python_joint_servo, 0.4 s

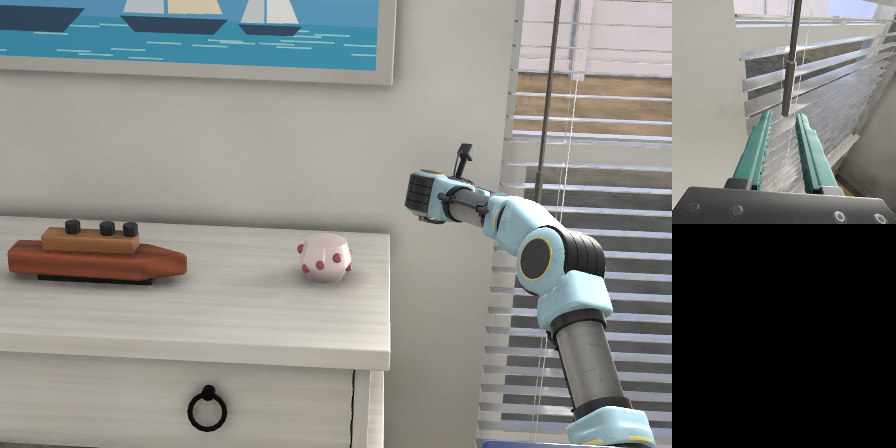R joints 81 47 29 54 83 -74 93, 242 -925 1381, -66 -70 -26, -73 69 0, 27. Torso joints 781. Camera 500 896 2001, 3 -94 -35, -100 -5 3
arm.servo_j([1.422, 0.820, 0.503, 0.946, 1.445, -1.289, 1.627])
arm.gripper.move(0.027)
torso.move(0.781)

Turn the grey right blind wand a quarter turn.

arm.servo_j([1.458, 0.905, 0.496, 0.812, 1.448, -1.228, 1.561])
